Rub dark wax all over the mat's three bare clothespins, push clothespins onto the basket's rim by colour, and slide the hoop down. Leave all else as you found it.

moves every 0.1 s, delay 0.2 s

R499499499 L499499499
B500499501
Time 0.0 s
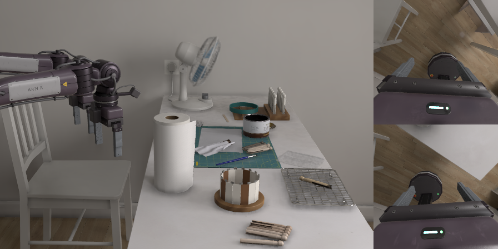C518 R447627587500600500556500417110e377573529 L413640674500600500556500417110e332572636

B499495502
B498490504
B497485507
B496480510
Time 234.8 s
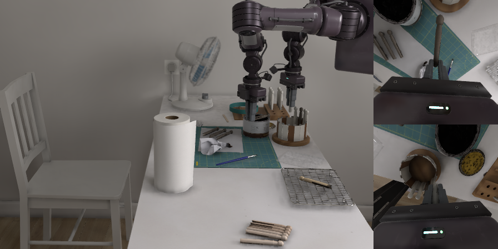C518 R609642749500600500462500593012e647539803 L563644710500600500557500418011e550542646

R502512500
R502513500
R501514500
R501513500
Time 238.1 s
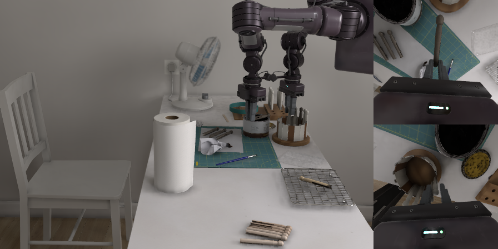C518 R609646749499600500462500592021e646544802 L563644710500600500557500418011e550542646

R494475501497482505500 L507498509505500493500
R491476501496472509500e519483509 L512497517510499488500
R488473502495464513500e527482512 L517495524514498482500
R486470502496460515500 L521492530517499477500
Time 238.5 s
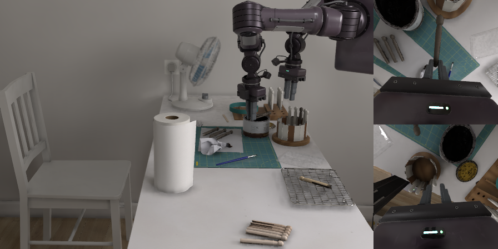C518 R607634749495600497448500586021e651536805 L565643712505600504557500418011e550542644

R485469502498459517500 L523491533520499474500
R485469502500460519500 L522490535521498473500
R486469502502461520500e531492509 L521488534520498472500
R488474501503467518500e525493506 L520488531519499474500
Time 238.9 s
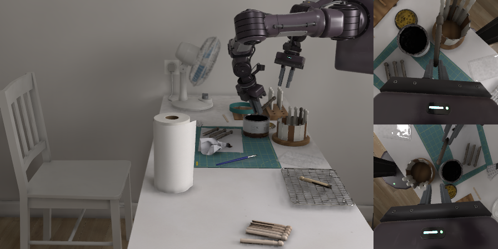C518 R601621750478596483410487543021e665529811 L573641725536589527559501419011e551548637

R491479501503474515500e519497504 L518489527517499478500
R494486500502484510500e511501503 L513492519512499484500
R497492500501492506500e506501502 L508495511507500490500
Re503499501 L505497505504500495500
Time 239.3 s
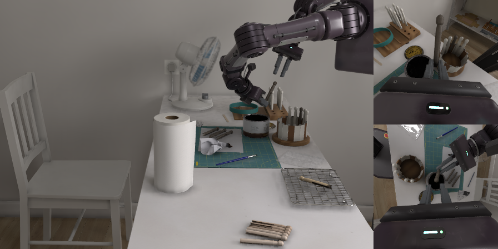C518 R595608750464589472409460491021e676526814 L582635740566555551561500420011e552557637

R501499500500499500500
hold
hold
hold
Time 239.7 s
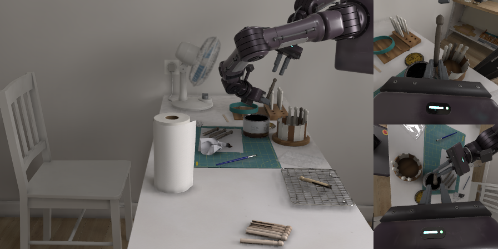C518 R594607751462588470411457487021e678525814 L583634742570548553561500420011e553560638

R499507497501499500500
R497514494502499500500 L501500500
R493521492
R489527490
R487533489
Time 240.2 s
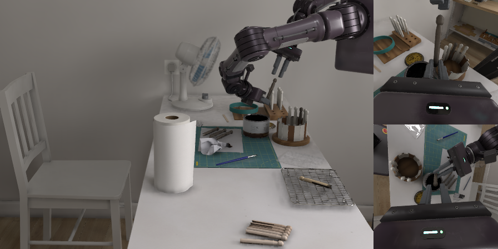C518 R593610749463588471411458485021e675526814 L583635742570548553561500420011e553560638

R487534488
R489529490
R492521493e482511493
R496512496
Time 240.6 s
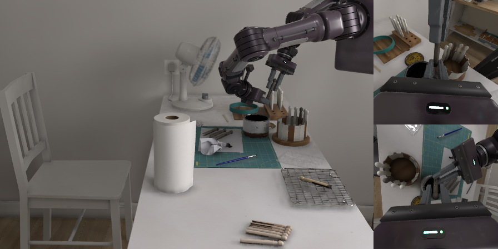C518 R588622745463588471411458485021e664534812 L583635742570548553561500420011e553560638

R499506498500500501479
hold
R501500500
hold
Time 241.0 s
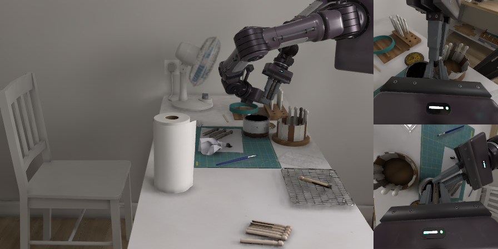C518 R584631742463588471411457485021e659537810 L583635741570548553561500421011e553560638

hold
hold
L501498500500500500515
hold
